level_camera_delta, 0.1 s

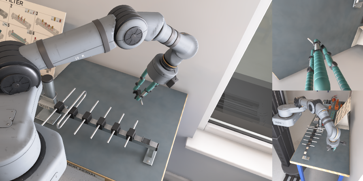R 93 664 682, -36 92 15, -88 -29 -37, 37. Base. Camera 1586, 8 69 72, 99 -11 0

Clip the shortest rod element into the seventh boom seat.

R505492477518469505463 B500500500
